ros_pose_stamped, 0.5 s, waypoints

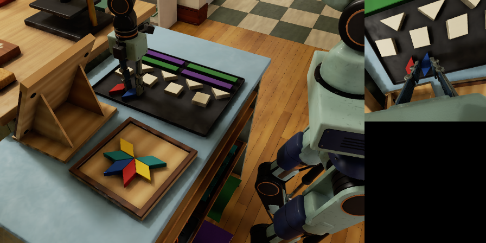R 595 -95 36, 0 0 -100, -96 27 0, 31. Base. Camera 253 678 689, 17 -70 -70, -97 -23 0
pose: {position: {x: 0.5949, y: -0.0945, z: 0.0362}, orientation: {x: 0.603, y: -0.798, z: -0.001, w: 0.001}}
gripper: {position: 0.0313}
base: {forward: 0.0000, left: 0.0000, turn_left: 0.000}

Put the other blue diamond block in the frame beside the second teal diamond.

pose: {position: {x: 0.5945, y: -0.0925, z: 0.0504}, orientation: {x: 0.603, y: -0.798, z: 0.002, w: -0.001}}
gripper: {position: 0.0272}
base: {forward: -0.0003, left: -0.0002, turn_left: 0.000}
